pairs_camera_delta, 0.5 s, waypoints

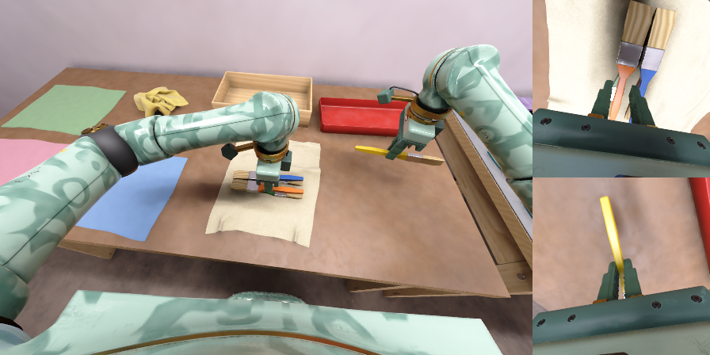R 330 -66 503, 1 53 85, 40 -78 49, 9. L 8 12 498, -1 54 84, 13 -84 53, 26. Base. Camera 480, 0 -54 -84

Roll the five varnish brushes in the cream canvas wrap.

R: position x=-35 y=+5 z=-3 rotation rx=+0.0 ry=-0.3 rz=-0.1 grip=-2 | L: position x=-34 y=+5 z=-19 rotation rx=+0.1 ry=-7.4 rz=-11.6 | base forward=+0 left=+0 turn_left=+0.0
